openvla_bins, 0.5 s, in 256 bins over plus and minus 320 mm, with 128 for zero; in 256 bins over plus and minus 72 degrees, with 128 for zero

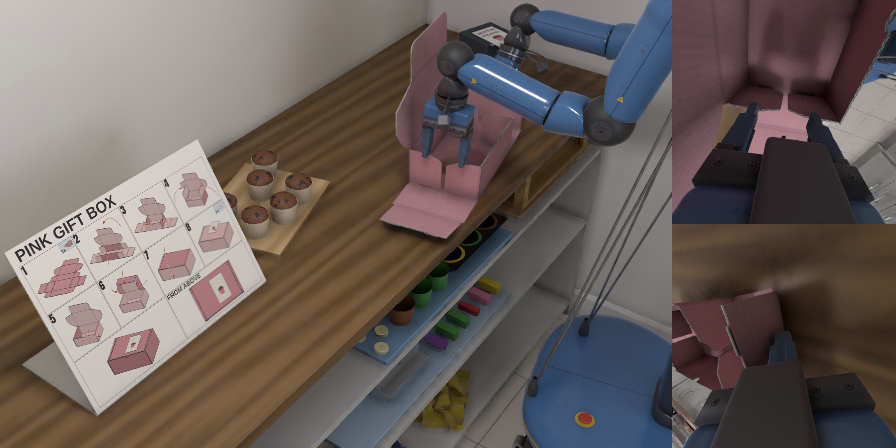R 379 -288 2200, -35 91 23, 38 -9 92, 0. L 232 -147 1906, -2 80 60, 90 28 -34, 71. Base. Camera 1105, 0 -81 -59

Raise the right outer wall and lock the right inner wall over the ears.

123 121 110 111 123 134 107 128 128 128 128 128 128 194 128 128 128
